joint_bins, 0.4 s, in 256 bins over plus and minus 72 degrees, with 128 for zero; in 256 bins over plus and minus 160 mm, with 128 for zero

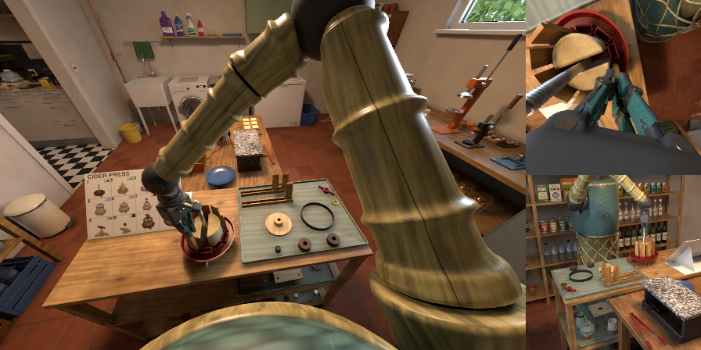R joints 131 -3 55 113 -54 -47 33, 511 201 211, -1 -1 -100, -82 57 0, 8. Torso joints 663. Base. Head -8 40. Camera 135 -12 741, 76 -11 -64, -14 -99 0

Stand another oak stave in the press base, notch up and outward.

127 127 127 128 127 130 128 1 128 128 128 128 128 128
